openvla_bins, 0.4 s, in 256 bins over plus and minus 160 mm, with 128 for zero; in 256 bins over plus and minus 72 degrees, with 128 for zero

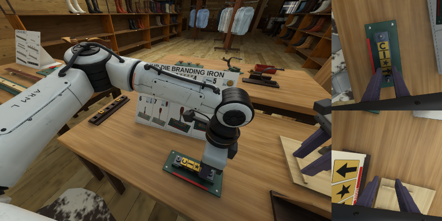R 411 154 357, 0 78 63, 35 -59 73, 45. L 127 194 395, -1 78 63, 43 -57 70, 26. Base. Head 18 39. Camera 443, 0 -78 -63

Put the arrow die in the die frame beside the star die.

128 128 128 128 128 128 91 128 128 128 128 128 128 76 128 128 128 128 128
